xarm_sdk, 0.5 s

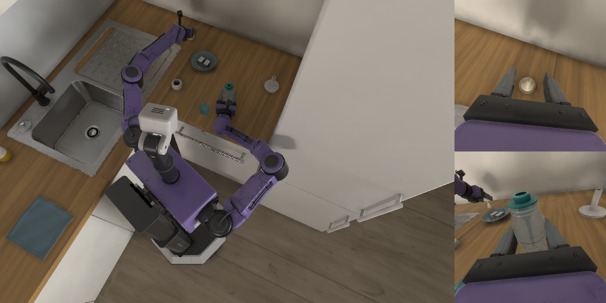R 547 186 972, 80 58 -14, 59 -81 0, 55. L 702 650 954, 69 40 -60, 50 -87 0, 56. Base. Camera -39 -360 2112, 29 27 -92, 70 -71 2
right.set_servo_cartesian([547.1, 185.6, 971.6, -179.6, -81.9, 35.7])
right.set_gripper_position(497)
left.set_servo_cartesian([701.7, 650.5, 953.6, 180.0, -53.0, 29.7])
left.set_gripper_position(508)
base.move(0.0, 0.0, 0.0)

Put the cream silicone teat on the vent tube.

right.set_servo_cartesian([547.2, 185.5, 971.5, -179.6, -81.9, 35.8])
right.set_gripper_position(452)
left.set_servo_cartesian([700.1, 650.0, 923.4, 180.1, -52.9, 29.6])
base.move(-0.2, 0.0, 0.0)
